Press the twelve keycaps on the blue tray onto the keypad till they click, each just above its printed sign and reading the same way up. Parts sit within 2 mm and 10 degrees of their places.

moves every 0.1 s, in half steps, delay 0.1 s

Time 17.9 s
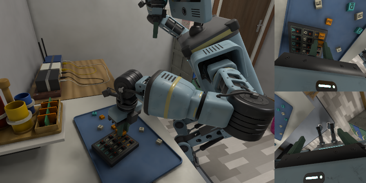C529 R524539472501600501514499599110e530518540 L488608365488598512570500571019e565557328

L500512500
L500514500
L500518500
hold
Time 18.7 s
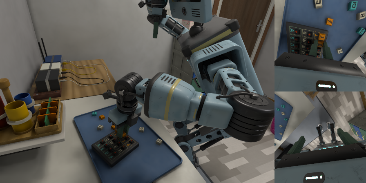C529 R524539472501600501514499599110e530518540 L488610366487598512570500571019e565558328

hold
L500498500
L498496502
L498482500
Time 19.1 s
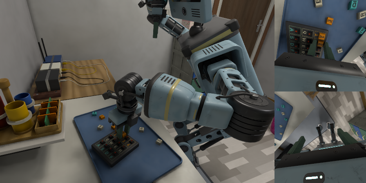C529 R524539472501600501514499599110e530518540 L488610365488599512570500571026e565558328

L500468502
L495466507498500500500
L490476517496500498500
L478488532493502493500
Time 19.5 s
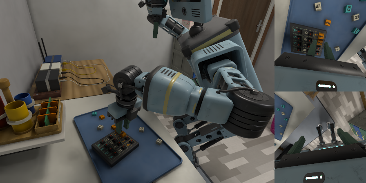C529 R524539472501600501514499599110e530518540 L487604367488599511570500571026e564555328

L468498545489502489500e433410538
L464508552488500486500e419420551
L466518550487500488500e421440555
L475526539491502493500e440462545
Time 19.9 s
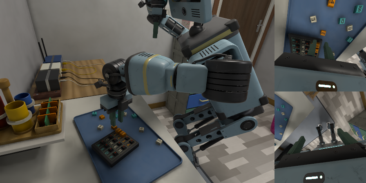C529 R524539472501600501514499599110e530518540 L481605376497600503571500571026e551539336

L485528524497502496500
L493520509498500498500
L498510502
hold
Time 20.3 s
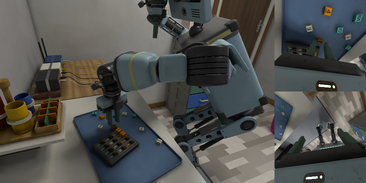C529 R524539472501600501514499599110e530518540 L478610381500600500571500570026e542533343

hold
hold
L500508498
L502518498
L502524498
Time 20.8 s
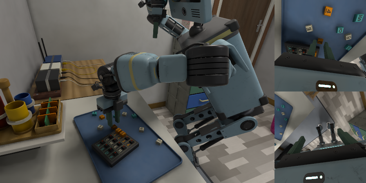C529 R524539472501600501514499599110e530518540 L478610380500600500571500570026e542534343

L500524500
L500516500
L500506500500500500486
hold
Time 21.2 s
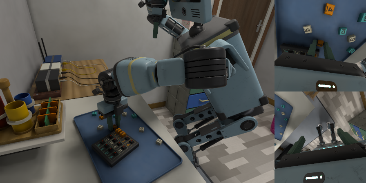C529 R524539472501600501514499599110e530518540 L478615380500600500571500570026e541535343

hold
hold
L500498500
L500484500500500500504
L500468500500498500500
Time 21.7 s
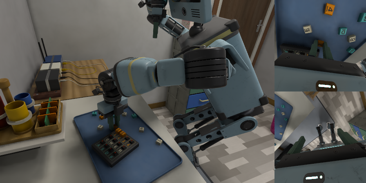C529 R524539472501600501514499599110e530518540 L478615380500600500571500570019e541535343

L502460498500488500500
L505462495500476500500
L507466489500454500500
L510472485500434500500
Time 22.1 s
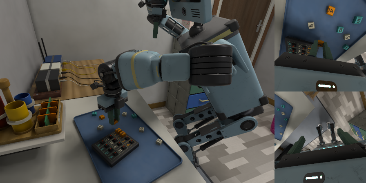C529 R524539472501600501514499599110e530518540 L479607379500600500561500579019e543533342

L512484483500418500500
L514496482500412502500
L514500482500410502500
L514500482500408500500
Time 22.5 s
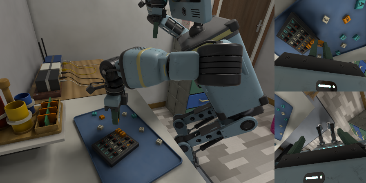C529 R524539472501600501514499599110e530518540 L482604376500600500505500600019e547532340

L514500482500408500500
L515500480500406500500e520510486
L515500480498408502500
L515502480498410502500
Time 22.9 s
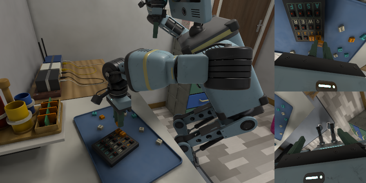C529 R524539472501600501514499599110e530518540 L485604372500600500440500580019e552533338

L514500482500408502500
L516500482500408500500
L514500482500406500500
L514500482500408502500
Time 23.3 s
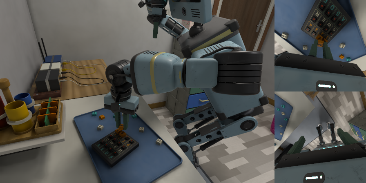C529 R524539472501600501514499599110e530518540 L488604368500600500403500525019e556534336

L515500480500408502500
L515500480500408500500
L514500482498412500500
L512502485498422500500
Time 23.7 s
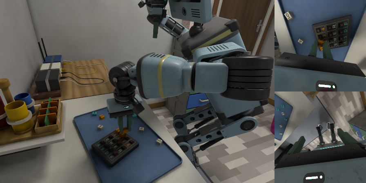C529 R524539472501600501514499599110e530518540 L491604364500600500406500466019e560536333

L509508489500444502500
L505514493500466502500
L502512496500484500500
L500508498
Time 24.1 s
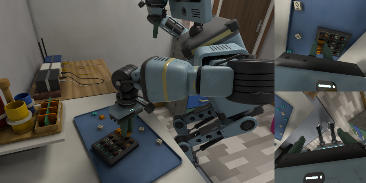C529 R524539472501600501514499599110e530518540 L493606361500600500430500428019e563537332

L500504500
L500502500500500500500
hold
hold
L498504502
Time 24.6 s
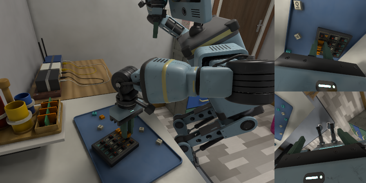C529 R524539472501600501514499599110e530518540 L493607361500600500431500428019e563537332

L498510502
L498514502
L500516500
L500514500
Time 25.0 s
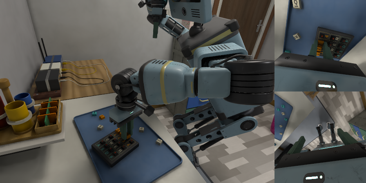C529 R524539472501600501514499599110e530518540 L492608362500600500431500428019e562537332

L500514500
L500512500
L500516500
hold
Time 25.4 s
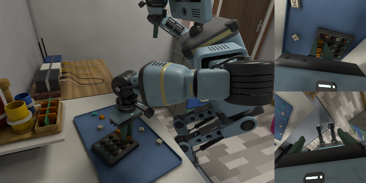C529 R525539472501600501513499599110e530518540 L492610362500600500431500428019e562538332

hold
hold
L502520500500500500490
L502522500
L500524500
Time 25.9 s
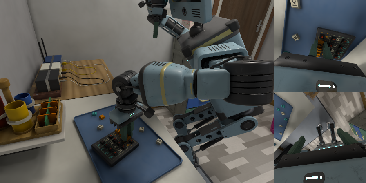C529 R525539472501600501513499599110e530518540 L492610362499600499431499428019e561538332

L500526500502500498500
hold
hold
L500514500
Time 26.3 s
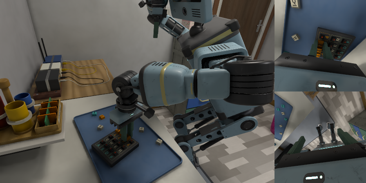C529 R525539472500600500513499599110e530518540 L492611362499600499431499428019e561538332

L502502500
L502500500
L500500500500500500510
L500500500500500500507
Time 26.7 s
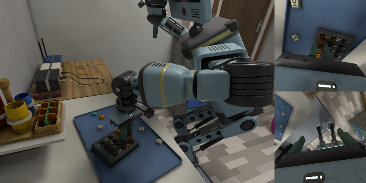C529 R524539472501600501514499599110e530519540 L492610362500600500431500428019e562538332

hold
hold
L500496500
L500482500
L500468502500502500500
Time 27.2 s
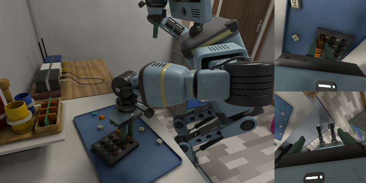C529 R524539472501600501514499599110e530518540 L492610362500600500431500428026e562538332

L495468505500512500500
L491476509500526500500
L483488520500552498500
L476496529500574498500
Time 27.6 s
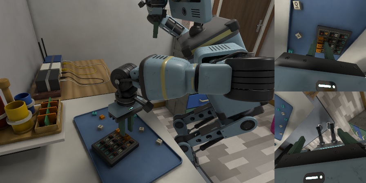C529 R524539472501600501514499599110e530518540 L492604362500600500424500435026e562535333

L469500537500592500500
L465502538500598500500
L465502540500602498500
L465500540502604498500
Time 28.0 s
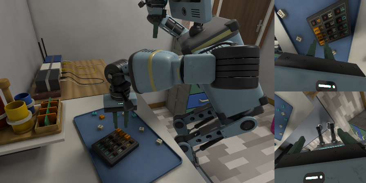C529 R524539472501600501514499599110e530518540 L486604369500600500401500483026e553531338

L465500540502604500500
L467500540500602500500
L467500540500604498500
L465500540500604498500
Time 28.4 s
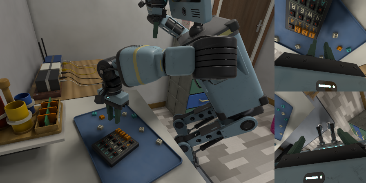C529 R524539472501600501514499599110e530518540 L478604378500600500423500563026e544529344

L467500538502602500500
L467500538502602500500
L467500538500602500500
L467502540500602498500
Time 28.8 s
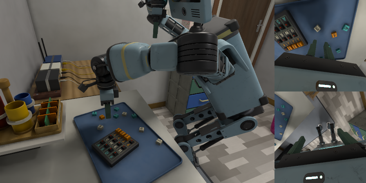C529 R524539472501600501514499599110e530518540 L472604386500600500479500598026e536529350

L467508536500596498500
L472518533500586500500
L479524524500562500500
L486526514500540500500
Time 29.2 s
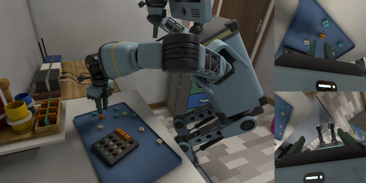C529 R524539472501600501514499599110e530518540 L464606395500600500556500583026e528530357

L495520505500518500500
L500512502
hold
hold
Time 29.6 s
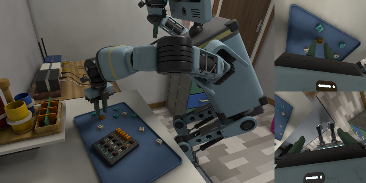C529 R524539472501600501513499599110e530518540 L463610397500600500570500572026e525532358

hold
L500508498
L500518498
L500524498
L500522498
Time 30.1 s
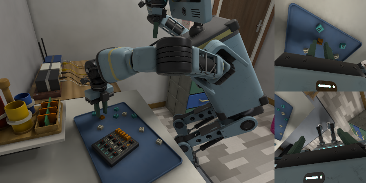C529 R524539472501600501514499599110e530518540 L463612397500600500569500572026e525533358

L500516500
L500508500
hold
L500500500500500500484
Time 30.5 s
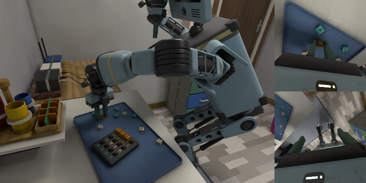C529 R524539472501600501514499599110e530518540 L463615396500600500569500572026e524534358

hold
hold
hold
L500498500
L500484500
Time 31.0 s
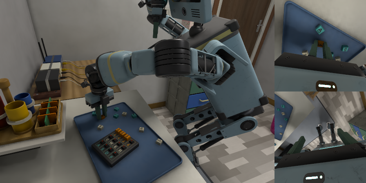C529 R524539472501600501514499599110e530518540 L463615396500600500569500572019e524534358

L502468498
L509460491
L521460478
L540466454
